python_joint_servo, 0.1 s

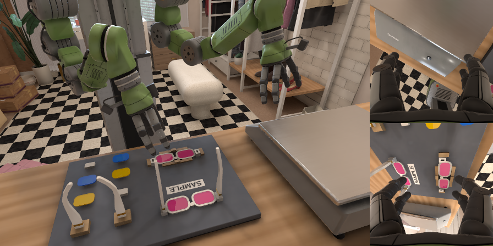R joints -13 -28 76 80 138 136 -18, 499 -65 121, 28 23 -93, -93 30 -20, 97, tips 18 -58 147, 18 55 147, -18 55 147, -18 -55 147. L joints 17 -16 80 67 127 140 -146, 549 334 169, 34 10 -93, 26 -97 -1, 126, tips 18 74 147, 18 -74 147, -18 -74 147, -18 74 147. Torso joints 676. Base. Camera 954 -217 469, -74 39 -55, 48 87 -4
right.servo_j([-0.227, -0.496, 1.323, 1.392, 2.414, 2.371, -0.308])
right.gripper.move(0.097)
right.move_thumb(0.018, -0.058, 0.147)
right.move_index(0.018, 0.055, 0.147)
right.move_middle(-0.018, 0.055, 0.147)
right.move_ring(-0.018, -0.055, 0.147)
left.servo_j([0.298, -0.284, 1.398, 1.169, 2.211, 2.436, -2.541])
left.gripper.move(0.126)
left.move_thumb(0.018, 0.074, 0.147)
left.move_index(0.018, -0.074, 0.147)
left.move_middle(-0.018, -0.074, 0.147)
left.move_ring(-0.018, 0.074, 0.147)
torso.move(0.676)
base.move(0.000, 0.000, 0.000)

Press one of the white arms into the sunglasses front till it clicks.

right.servo_j([-0.200, -0.538, 1.316, 1.490, 2.383, 2.285, -0.314])
right.gripper.move(0.082)
right.move_thumb(0.018, -0.051, 0.147)
right.move_index(0.018, 0.044, 0.147)
right.move_middle(-0.018, 0.044, 0.147)
right.move_ring(-0.018, -0.044, 0.147)
